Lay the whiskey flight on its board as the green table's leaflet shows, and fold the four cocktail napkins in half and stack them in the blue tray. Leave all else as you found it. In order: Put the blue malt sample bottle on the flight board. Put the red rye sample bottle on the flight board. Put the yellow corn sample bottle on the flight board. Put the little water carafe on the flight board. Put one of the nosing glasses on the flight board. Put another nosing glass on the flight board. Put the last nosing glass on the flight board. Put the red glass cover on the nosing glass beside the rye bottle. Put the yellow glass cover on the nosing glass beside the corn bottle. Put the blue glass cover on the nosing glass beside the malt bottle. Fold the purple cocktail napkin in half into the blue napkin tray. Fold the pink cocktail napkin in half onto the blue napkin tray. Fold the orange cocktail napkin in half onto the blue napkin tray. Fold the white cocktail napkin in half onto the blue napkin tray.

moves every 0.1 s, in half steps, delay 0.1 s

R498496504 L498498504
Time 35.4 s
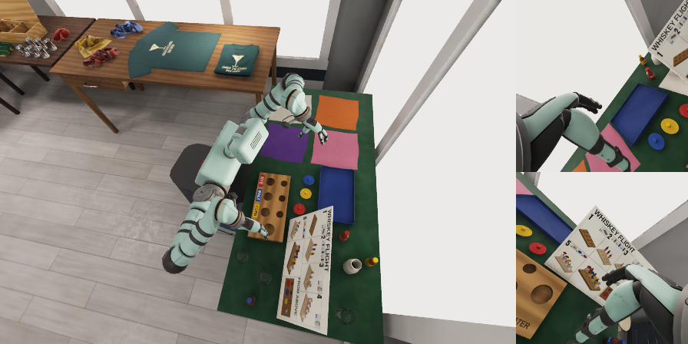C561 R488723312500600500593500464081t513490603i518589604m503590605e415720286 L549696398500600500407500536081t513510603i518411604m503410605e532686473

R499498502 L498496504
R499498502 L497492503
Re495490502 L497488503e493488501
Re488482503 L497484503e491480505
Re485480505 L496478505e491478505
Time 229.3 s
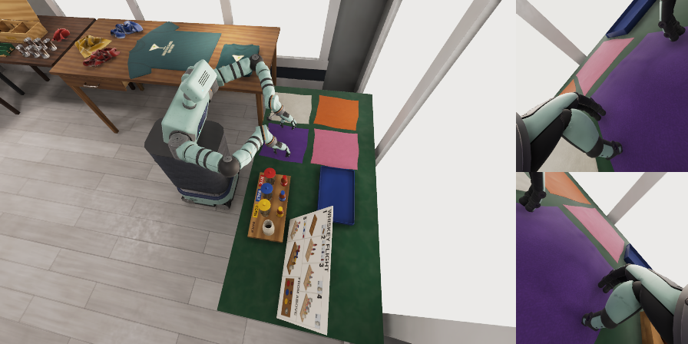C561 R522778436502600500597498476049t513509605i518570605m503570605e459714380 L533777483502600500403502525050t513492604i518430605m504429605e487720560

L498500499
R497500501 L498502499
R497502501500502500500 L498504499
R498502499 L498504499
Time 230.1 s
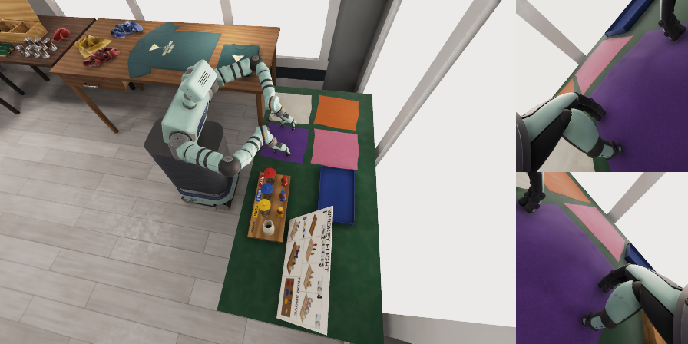C561 R522779436502600500597498475049t513509605i518570605m503570605e460714380 L534779483502600500403502525050t513492604i518430605m504429605e488721559

R498498499
L496498498498500499500
R498498499
Rt500499500
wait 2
R498500499 L498500499
L498502499500500500500t501500501
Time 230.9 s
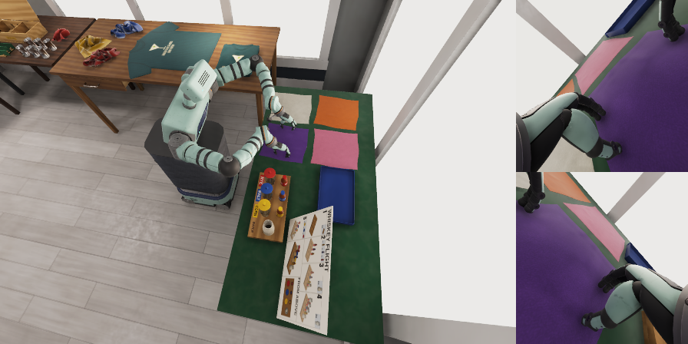C561 R522779436501600500597499475050t513508605i518570605m503570605e460715380 L533779483502600499403502525050t512492604i518430605m504429605e488721560

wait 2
Rt499499500
hold
R498500499500500500500
R498502499499500502500t499499499 L500502500500500500500t502501500
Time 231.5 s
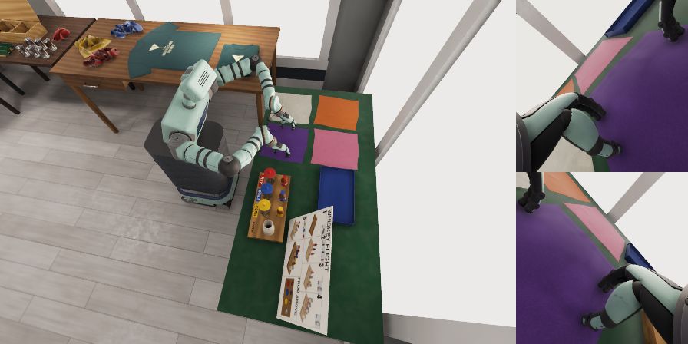C561 R522779436501600500597499475049t513508605i518570605m503570605e460715380 L533779483501600499403501525049t512491605i518430605m504429605e488721559

R498502499501500503500 L500502500501500503500
hold
hold
Rt500503501i500497500m500497500 L497502501t501499499i500503500m500502500
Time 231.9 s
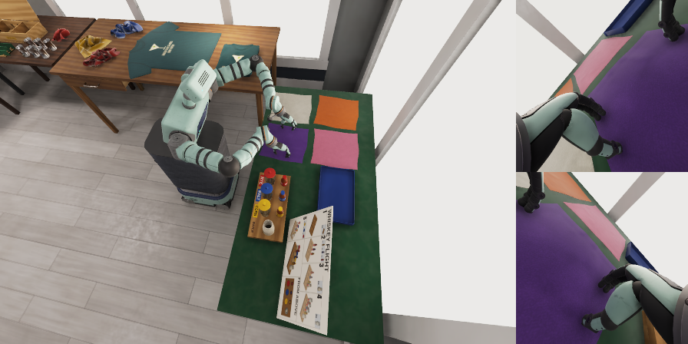C561 R522779436500600500597500475050t512507604i518570605m504570605e460715380 L534779483500600500403500525050t513492605i518430605m504430605e488721559

Rt501509500i500495500m500498500 Lt500498499m500501500
Rt501517499i500490499m500495499 Lt501489499i500508500m500505500
Rt502522496i499486498m500493499 Lt501481497i500513498m500508499
Rt501517497m500493499 Lt501480497i500515498m500509499
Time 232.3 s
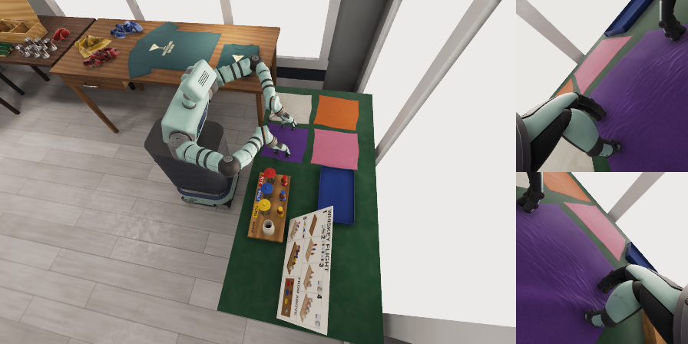C561 R522779436500600500597500475031t513521603i518563605m504566604e460715380 L534779483500600499403500525036t513483604i518435605m504433605e488721559

Rt500507499i500493499m500494500 Lt501485497i500514498m500509499
Rt499499501i500497500 Lt500495499i500508499
Rt499496502i500499501m500497501 Lt499515503i500491502m499496502
Rt499496502i500500501 Li500487502m499492502
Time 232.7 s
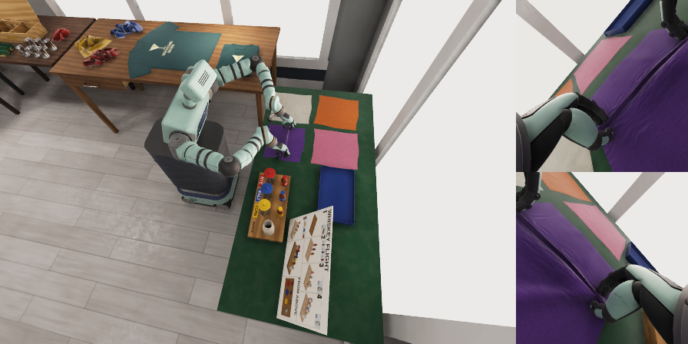C561 R522779436500600500597500475019t513527603i517557604m504561604e460715380 L533779483500600499403500525017t514473602i518445604m504441604e488721559

Li500485502m499491502
Rm500498500 Li500489501
Rt500499500m500498500 Lt500504500i500492500m500495501
R500498500500500500500 L500498500
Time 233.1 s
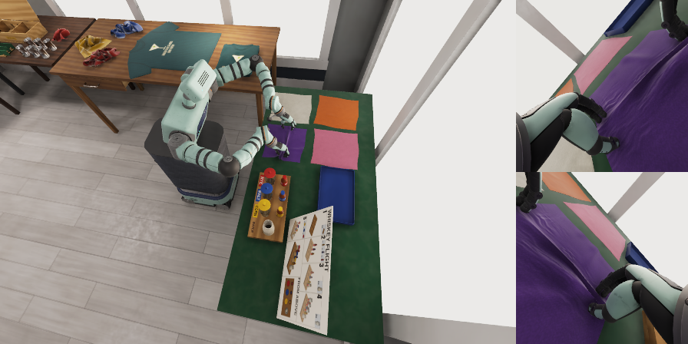C561 R522779436500600500597500475021t513525604i517557605m504559605e460715380 L533779483500600499403500525040t513486604i517433606m503434605e488721559

Li500496500m500497501
Lt499500500i500502500
Lt500499500i500506500m500498501
hold
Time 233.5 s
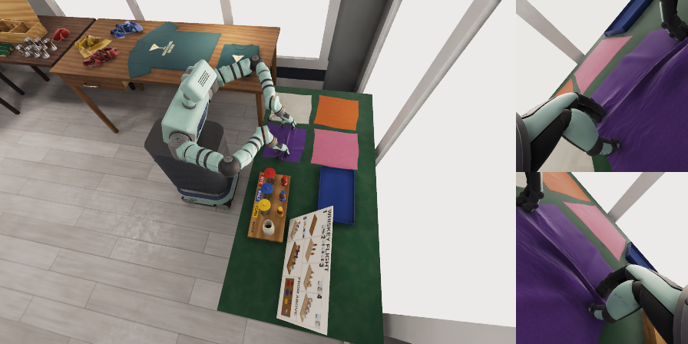C561 R522779436500600500597500475021t513524604i517557605m504558605e460715380 L533779483500600500403500525043t513487604i518430606m503434605e488721559

Lt500501500i500502500m500496501
Rt500499500
Rt500500501i500499501m500498501 L498500499t500498500i500503500m500502500
Rt500502501i500497501m500496501 Lt500495500i500506500m500505500
Ri500496500m500495500
Rt500504500i500494500m500494500 Lt500496500i500506500m500505500
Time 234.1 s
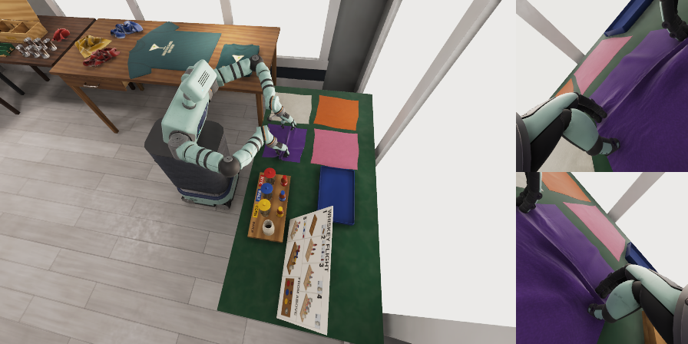C561 R522779436500600500597500475020t513524604i517556606m504557606e460715380 L533779483500600500403500525037t513485604i518437606m503434605e488721559

Rt500505500i500493500m500494500 L497500501t500496500i500506500m500505500
Rt500506500i500494500m500495500 Li500506500m500505500
Rt500505500i500493500m500494500 Lt500496500i500507500m500505500
Rt500505499i500492499m500494499 Lt500496500i500507499m500505500
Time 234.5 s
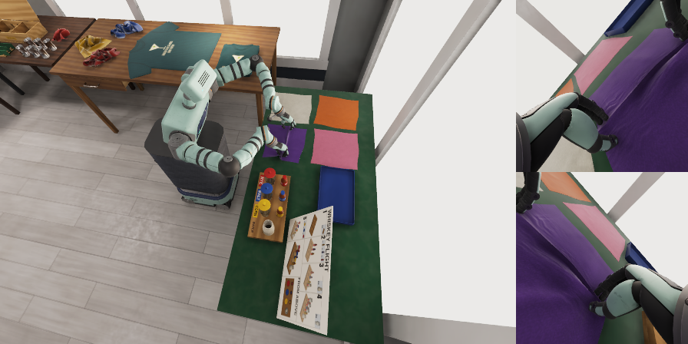C561 R522779436500600500597500475008t513529605i518550606m504549606e460715380 L533779483500600500403500525026t513480604i518443606m503441605e488721559

R496502500t500506500i500491499m500494500 Lt500496500i500508499m500505500
Ri500491498m500494500 Lt500496500i500508499m500505500
Rt500505500i500497499m500495500 Lt500496500m500505500
Rt500502499 Lt500496500i500506500m500505500
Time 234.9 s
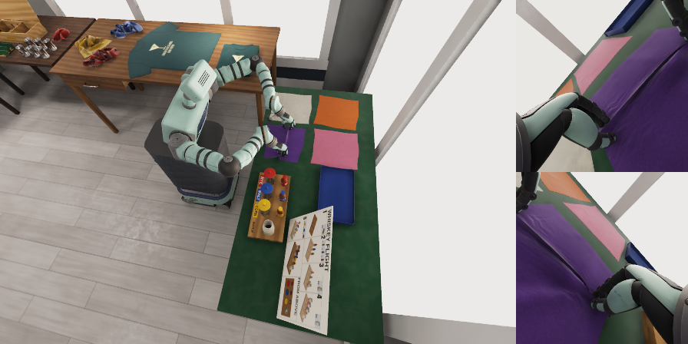C561 R522779436501600500597499475000t513532606i518544606m504544606e460715380 L533779483500600500403500525015t513476605i518450605m503447605e488721559

Rt501512496i499491497m500496498 Lt500495500i500505500m500505500
Rt502519492i498486494m500494496 Lt500494500i500505500m500505500
R498502499t503526489i498482492m501492495 Lt500494500i500506499m500505500
Lt500493500i500506499m500505500
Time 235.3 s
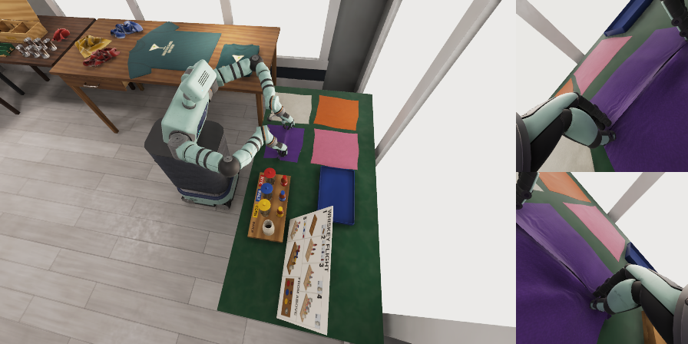C561 R522779436501600500597500475000t512532605i515544606m503543606e460715380 L533779483500600500403500525006t513473605i518456606m503453605e488721559

Lt500492499i500505498m500505500
Lt500496499m500505500
Lm500506500
Lt500490497i500502499m500502498
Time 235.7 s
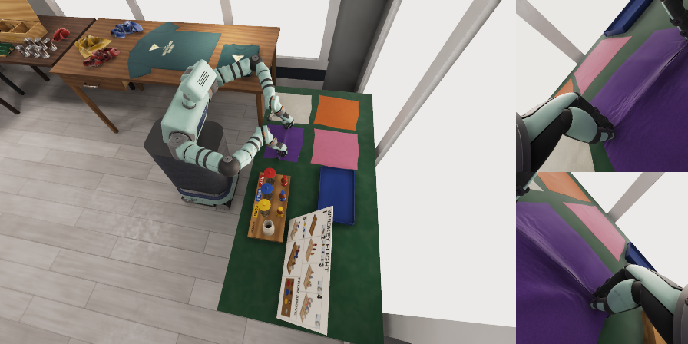C561 R522779435500600500597500475000t513532605i517543606m505544606e460715380 L533779483500600500403500525000t513472606i517463603m503458606e488721559

Lt501481494i499505498m500503497
Lt502474491i499509496m501505496
Lt503474489i499509495m501507496
Lt503475490
Li499509495
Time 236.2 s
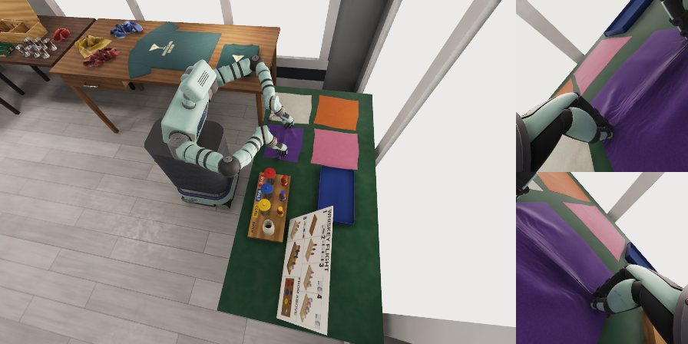C561 R522779436500600500597500475000t513532605i517543606m505544606e460715380 L533779482500600499403500525000t511469605i517465603m504458605e488721559

Lm500506497
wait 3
L500496500
L500494500t504483493i499504498m500503498
L499492502t503498498i501490503m500493500
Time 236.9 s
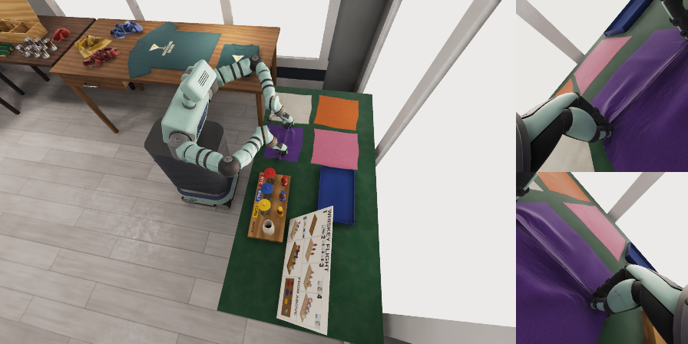C561 R522779436500600500597500475000t513532605i517543606m505544606e460715380 L533779482500600500403500525000t510466605i517464603m503457605e488721559

L497492501t503513500i501478503m500487500
L496494500t502517500i501477501m500484500
L493494501i500482500m500486500
L493496501499500497500i500490499m500492500
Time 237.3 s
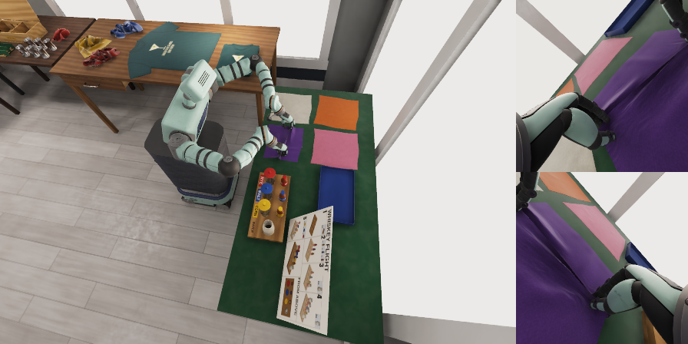C561 R522779436500600500597500475000t513532605i517543606m505544606e460715380 L533778483500600500403500525026t512480604i518442605m503441605e488720560

L493498501i499494500
L495498502
L495498502
L493498501
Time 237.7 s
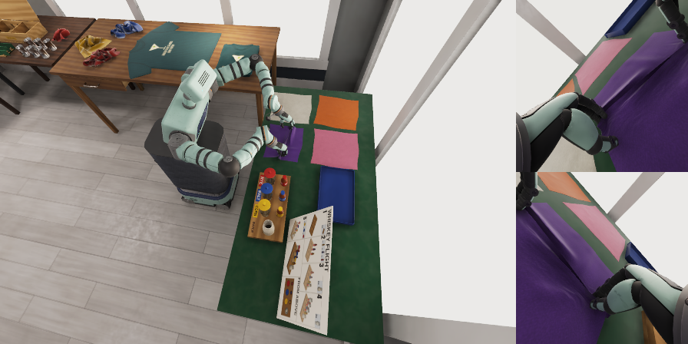C561 R522779436500600500597500475000t513532605i517543606m505544606e460715380 L532778483501600499403501525033t512483604i518437605m503438605e487720560

hold
L497500501m500501500
hold
Li500500501
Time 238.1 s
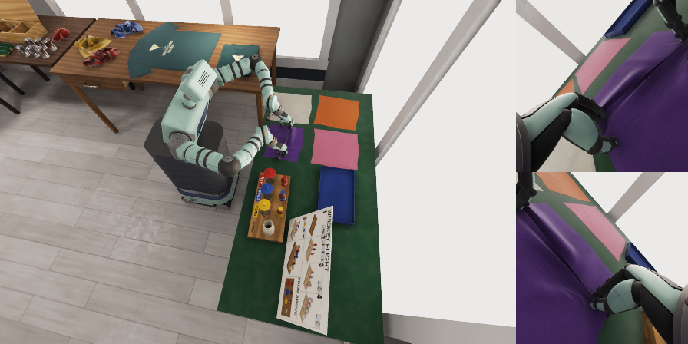C561 R522779436500600500597500475000t513532605i517543606m505544606e460715380 L531778483501600499403501525033t512483604i518437606m503438605e487720561

Li500501500m501501500
hold
hold
Lm500501500
hold
L498500499
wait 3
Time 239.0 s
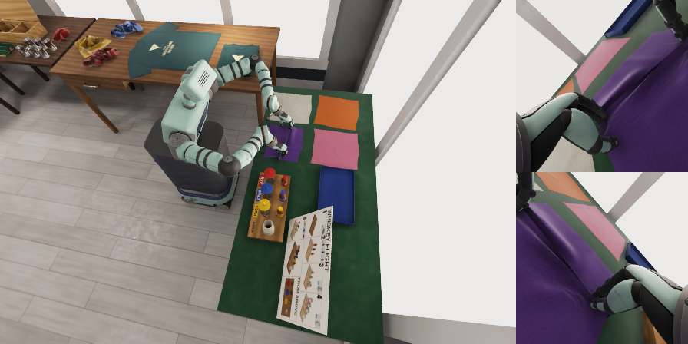C561 R522779436500600500597500475000t513532605i517543606m505544606e460715380 L531778483501600499403501525032t512483604i518438605m504439605e487720561

hold
L499496502
R497500501 L499492502
R497498501 L500488500
R498496499 L500484500
R498494499 L497482501
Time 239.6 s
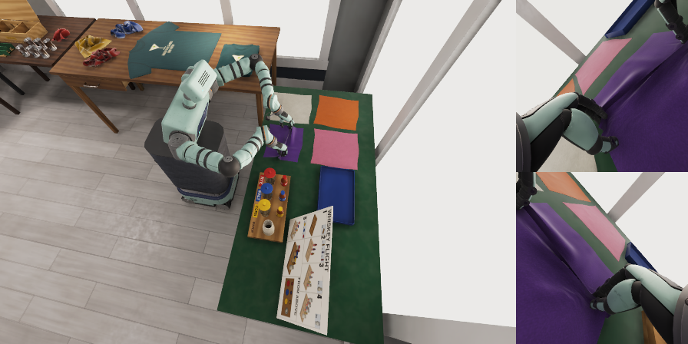C561 R522779436500600500597500475000t513532605i517543606m505544606e460714380 L531776483501600499403501525032t512483604i518438605m504439605e487719561

R497492501 L497482503501500498500m499500499
R497490501 L497484503
R498492499 L499484502
R498494499 L499486502
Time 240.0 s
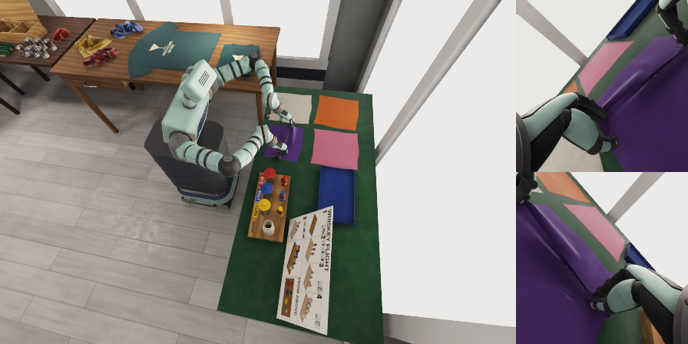C561 R522777436500600500597500475000t513532605i517544606m505544606e460714380 L531773484502600499403502525032t512483604i518438605m503438605e487718561

R498494499 L497490501
Lm500500501
Lm501500501
hold
Li500500501
hold
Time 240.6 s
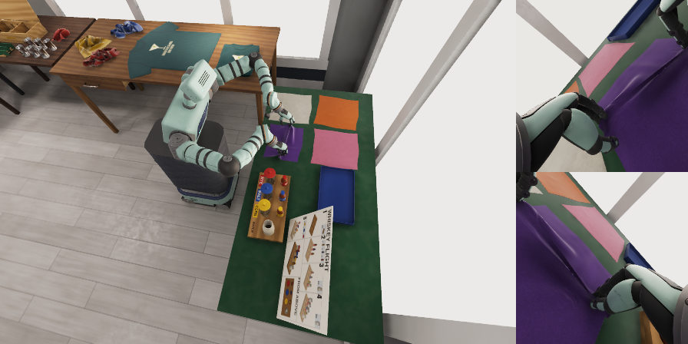C561 R522777436500600500597500475000t513532605i517544606m505544606e459714380 L531772484502600499403502525033t512483604i518439606m504438606e486717562

hold
Li499500500
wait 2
L500500500i499499499m500501499
L500504500
L500506500
L500506500
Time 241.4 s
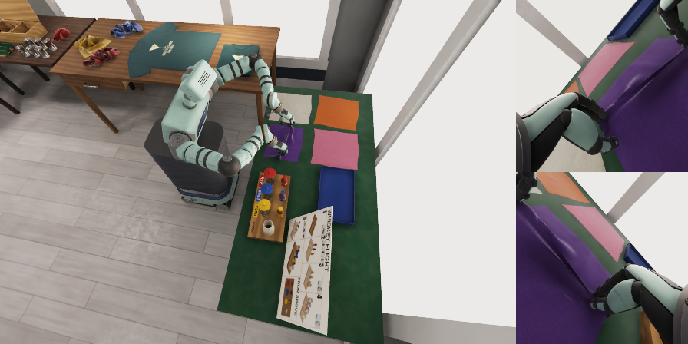C561 R522777436500600500597500475000t513532605i517544606m505544606e460714380 L531773484502600499403502525032t512483604i518439605m504439605e487718561

L500504500
hold
hold
Lt500497500i500503500m500503500
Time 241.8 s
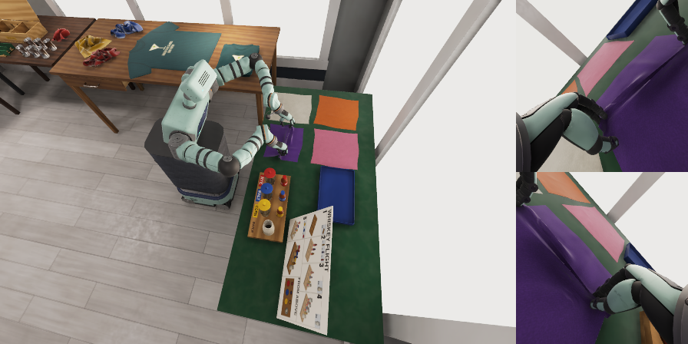C561 R522777436500600500597500475000t513532605i517544606m505544606e460714380 L532775484502600499403502525032t512483604i518439605m504439605e487719561

Lt500495500i500504500m500504500
Li500504500
Lt500496500i500504500m500504500
Lt500496500i500504500m500504500
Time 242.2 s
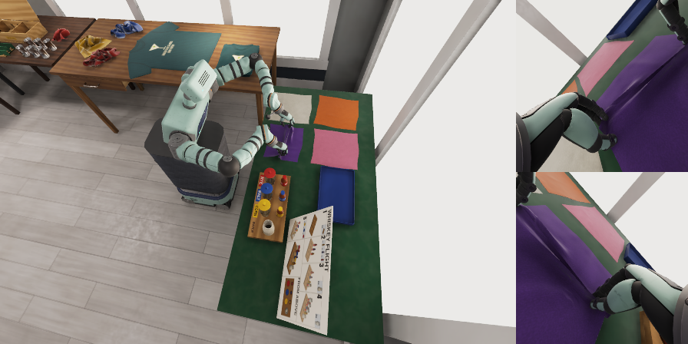C561 R522777436500600500597500475000t513532605i517544606m505544606e460714380 L532775484502600499403502525023t512479604i518443605m504443605e487719561

Li500504500m500504500
Lt500496500i500504500m500504500
Lt500496500i500504500m500504500
Lt500496500i500504500m500504500
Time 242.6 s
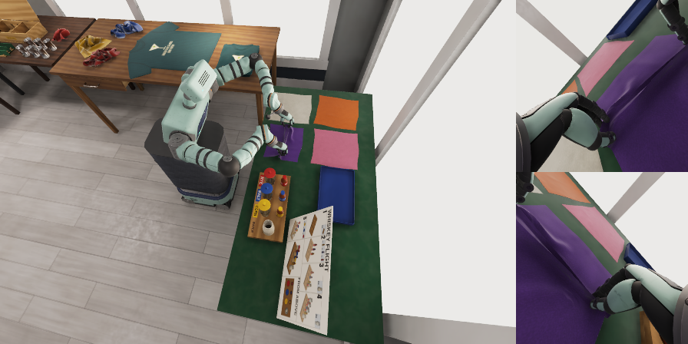C561 R522777436500600500597500475000t513532605i517544606m505544606e459714380 L532775484502600499403502525014t513474604i518448605m504447605e487719561

Lt500496500i500504500m500504500
Lt500496500i500504500m500504500
Lt500496500i500504500m500505500
Lt500496500i499504500m500505500
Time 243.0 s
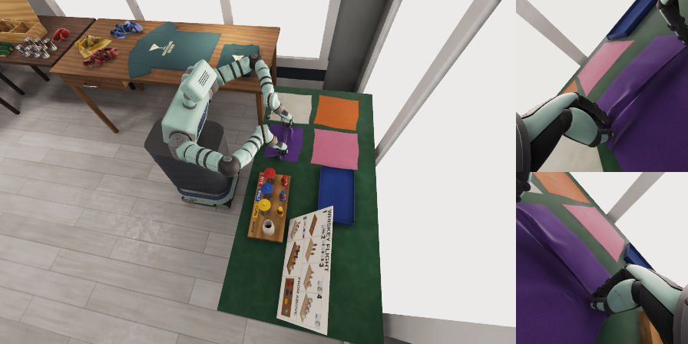C561 R522777436500600500597500475000t513532605i517544606m505544606e459714380 L532775484502600499403502525005t513470604i518453605m503452605e487719561

Lt500496500i499505500m500505500
Lt500496500i500505500m500505500
Lt500496500i500505499m500505500
Lt500495500i500505498m500506499
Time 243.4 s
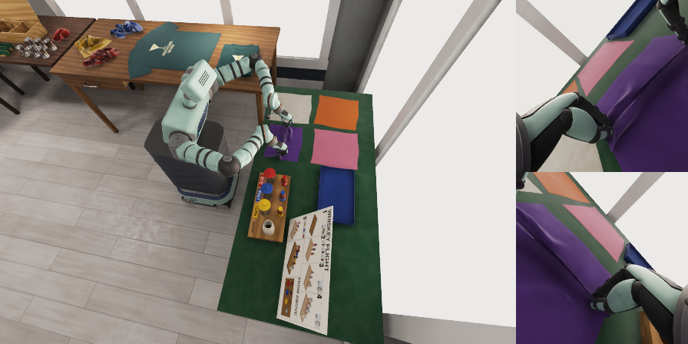C561 R522777436500600500597500475000t513532605i517544606m505544606e459714380 L532775484502600499403502525000t513466605i518458605m503457606e487719561

Lt500494500
Lt500493499i500503499m500504499
Lt500493498i499501500
Lt501487496i499506498m501507497
